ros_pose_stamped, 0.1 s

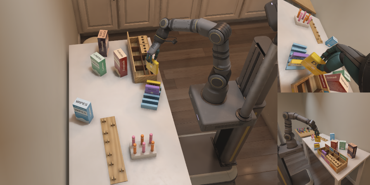R 387 -190 234, 0 0 -100, 83 56 0, 16, tips 12 24 104, 18 52 105, 3 52 105. Base. Camera 639 998 1373, -9 -64 -76, -99 14 1
pose: {position: {x: 0.3867, y: -0.1900, z: 0.2336}, orientation: {x: 0.469, y: 0.883, z: 0.001, w: 0.002}}
gripper: {position: 0.0157}
thumb: {thumb_x: 0.0122, thumb_y: 0.0236, thumb_z: 0.1041}
index: {index_x: 0.0178, index_y: 0.0516, index_z: 0.1052}
middle: {middle_x: 0.0031, middle_y: 0.0523, middle_z: 0.1050}
base: {forward: 0.0000, left: 0.0000, turn_left: 0.000}

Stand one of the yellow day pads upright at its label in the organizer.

pose: {position: {x: 0.3799, y: -0.2273, z: 0.2335}, orientation: {x: 0.563, y: 0.827, z: 0.001, w: 0.003}}
gripper: {position: 0.0008}
thumb: {thumb_x: 0.0128, thumb_y: 0.0335, thumb_z: 0.1013}
index: {index_x: 0.0175, index_y: 0.0451, index_z: 0.1031}
middle: {middle_x: 0.0032, middle_y: 0.0492, middle_z: 0.1039}
base: {forward: 0.0001, left: -0.0001, turn_left: 0.000}
